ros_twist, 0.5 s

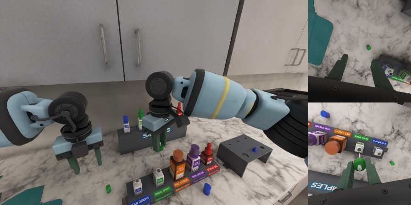R 478 -19 216, 0 0 -100, -75 66 0, 25. L 445 215 163, 1 0 -100, 49 -87 0, 52. Base. Camera 198 0 473, 94 0 -34, 0 -100 0

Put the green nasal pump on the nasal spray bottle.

right_twist: {linear: {x: 0.003, y: -0.002, z: -0.078}, angular: {x: 0.00, y: 0.00, z: 0.00}}
right_gripper: {position: 0.022}
left_twist: {linear: {x: 0.000, y: 0.000, z: 0.000}, angular: {x: 0.00, y: 0.00, z: 0.00}}
left_gripper: {position: 0.052}
cmd_vel: {linear: {x: 0.000, y: 0.000}, angular: {z: 0.000}}
